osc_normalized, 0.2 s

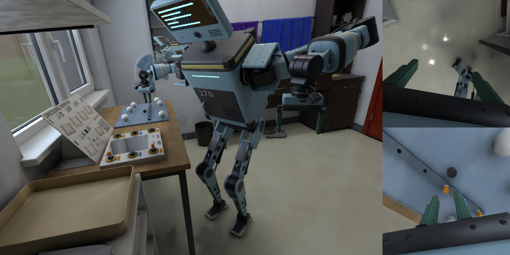R 91 -672 87, -2 -2 -100, 30 -95 1, 30. L 237 460 172, -1 1 -100, 41 -91 -1, 110. Base. Camera 927 646 474, -64 -66 -39, -69 72 -9

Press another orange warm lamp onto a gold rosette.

[-0.001, -0.001, -0.094, 0.000, 0.000, 0.000, 0.45, 0.000, 0.000, 0.000, 0.000, 0.000, 0.000, -1.00, 0.000, 0.000, 0.000]
